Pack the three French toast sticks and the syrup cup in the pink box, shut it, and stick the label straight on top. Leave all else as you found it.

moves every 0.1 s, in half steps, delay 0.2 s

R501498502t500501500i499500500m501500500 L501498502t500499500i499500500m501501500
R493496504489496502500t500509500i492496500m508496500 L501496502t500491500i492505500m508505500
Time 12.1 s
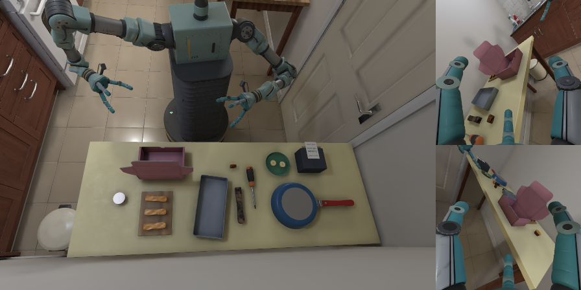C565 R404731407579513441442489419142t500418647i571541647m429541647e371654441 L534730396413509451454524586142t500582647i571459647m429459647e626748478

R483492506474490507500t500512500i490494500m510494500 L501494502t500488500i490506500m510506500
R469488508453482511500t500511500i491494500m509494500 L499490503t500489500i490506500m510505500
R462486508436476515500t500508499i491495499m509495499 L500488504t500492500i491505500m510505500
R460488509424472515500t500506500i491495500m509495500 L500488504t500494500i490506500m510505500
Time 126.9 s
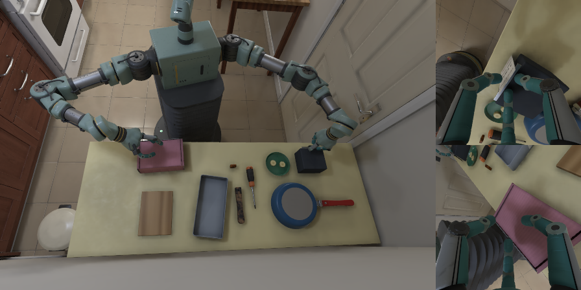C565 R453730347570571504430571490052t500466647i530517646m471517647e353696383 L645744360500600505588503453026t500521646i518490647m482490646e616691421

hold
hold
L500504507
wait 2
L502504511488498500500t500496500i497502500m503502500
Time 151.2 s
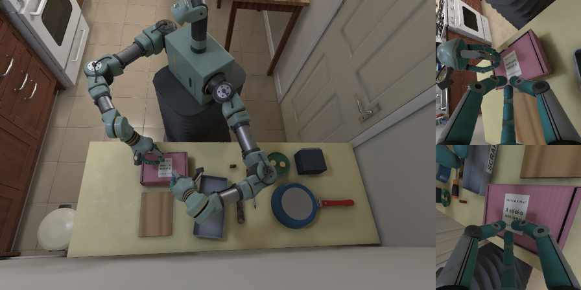C565 R459738335556580478426560529012t500486647i512507647m488507647e395694412 L479724311458567561590538521007t500511647i510494647m490494646e563703311

R422436538498514497500 L574460538496472498500t500517500i516491500m484491500
R409446544498514497500 L580458539498468497500
R403458545498516494500 L580458539499468498500
R402464547498516494500 L581460538499468498500
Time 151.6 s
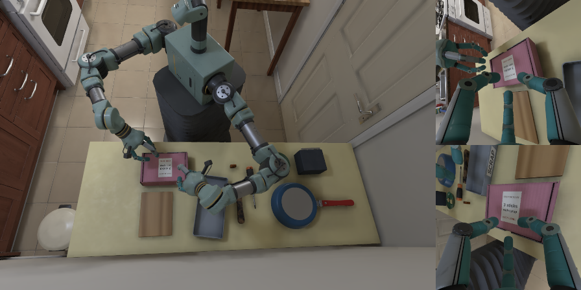C565 R447728339556579473429562534046t500469647i527515647m474515647e387689422 L490719316450569553587537534044t500531647i526485647m474485646e581695320

R400466548497516495500 L581460538499468498500
R403466548498516497500 L579460537498468497500
R404468547498516497500 L575462535498472497500
R419472540498514497500 L562468529498476497500e550476577
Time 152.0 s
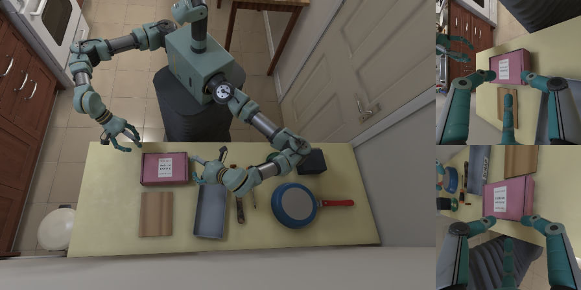C565 R429722347555576466435565539050t500467647i529517647m472516647e378688436 L504712321441570541578536551050t500533647i529484647m471483646e598685338

R437478531498510497500 L547476522499482498500e535488558
R461488518 L528484513
L512492507500496500500
hold
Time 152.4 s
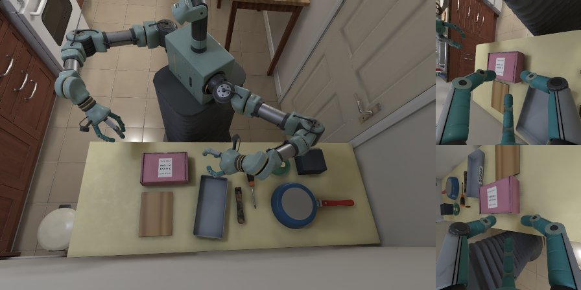C565 R416717354554575461439567543050t500467647i529517647m472516647e374687445 L515707326437571531571536561050t500533647i529484647m471483646e606681350

hold
hold
hold
hold
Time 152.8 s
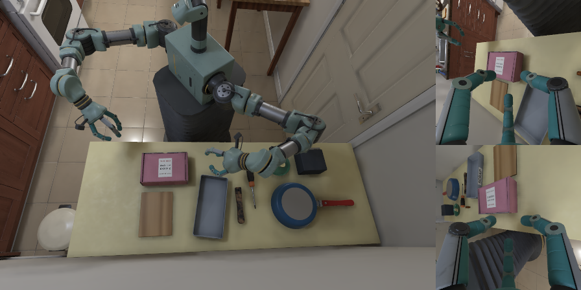C565 R414717354554575461439567544050t500467647i529517647m472516647e374687445 L515707326437571531570536562050t500533647i529484647m471483646e606681351

hold
hold
hold
hold
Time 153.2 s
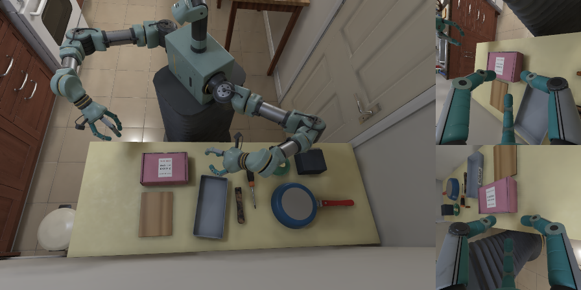C565 R414717354554575461439567544050t500467647i529517647m472516647e374687445 L515707326437571531570536562050t500533647i529484647m471483646e606681351

hold
hold
hold
hold
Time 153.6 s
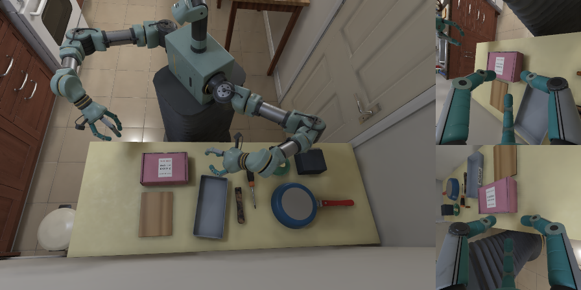C565 R414717354554575461439566544050t500467647i529517647m472516647e374687445 L515707326437571531570536562050t500533647i529484647m471483646e606681351

hold
hold
hold
hold
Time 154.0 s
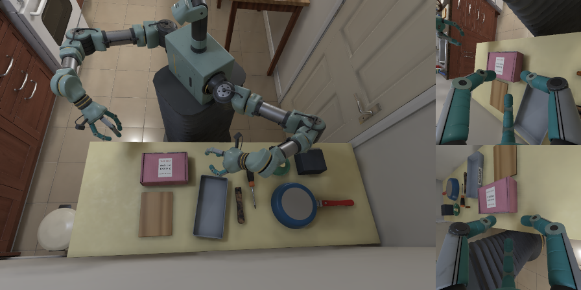C565 R414717354554575461439566544050t500467647i529517647m472516647e374687445 L515707326437571531570536562050t500533647i529484647m471483646e606681351

done
